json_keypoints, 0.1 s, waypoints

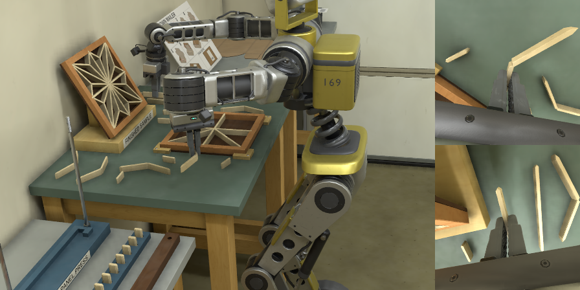R 559 -200 64, 10 0 -99, -2 -100 0, 5. L 287 206 65, 0 0 -100, 85 52 0, 5. Base. Camera -248 1648 815, 28 -86 -43, -96 -28 -6
{"right": {"points": [546.0, -199.4, 183.0, 558.9, -187.4, 63.7, 558.3, -212.1, 63.7]}, "left": {"points": [287.4, 205.8, 184.5, 297.8, 212.5, 64.5, 276.7, 199.6, 64.5]}, "base": [0.0, 0.0, 0.000]}

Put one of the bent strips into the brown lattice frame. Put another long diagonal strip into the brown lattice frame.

{"right": {"points": [539.2, -195.9, 183.3, 552.0, -186.3, 63.9, 551.6, -206.3, 64.0]}, "left": {"points": [287.5, 206.1, 184.1, 295.9, 211.3, 64.1, 279.0, 200.7, 64.1]}, "base": [0.7, 0.1, 0.001]}
